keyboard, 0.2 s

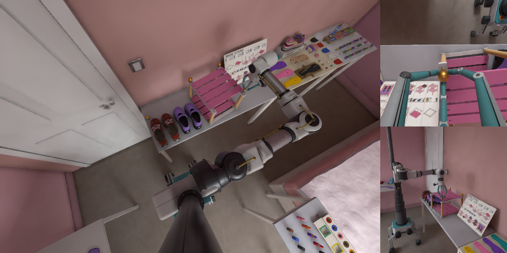R 387 897 625, -4 100 8, -100 -4 7, 25, tips 0 -19 198, 16 9 199, -16 9 198. Base. Camera 1168, -1 93 36, 100 1 0

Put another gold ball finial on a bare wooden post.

> f7 x15
